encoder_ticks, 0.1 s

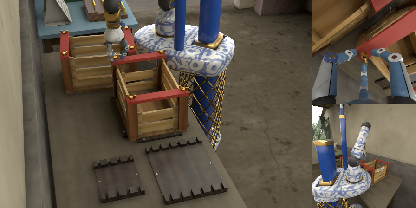R joints -47 24 38 110 -19 52 -59, 152 411 1010, 0 0 -100, -89 46 0, 42, tips 0 -29 146, 25 14 147, -25 14 147. Torso joints 579. Base. Camera -690 1838 1953, 33 -73 -59, -91 -41 0
1518,2326,2478,3298,1830,2640,1377,42,0,-29,146,25,14,147,-25,14,147,579,0,0,2048

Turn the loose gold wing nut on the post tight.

1514,2315,2492,3309,1833,2640,1366,41,0,-29,146,25,15,147,-25,14,147,579,0,0,2048
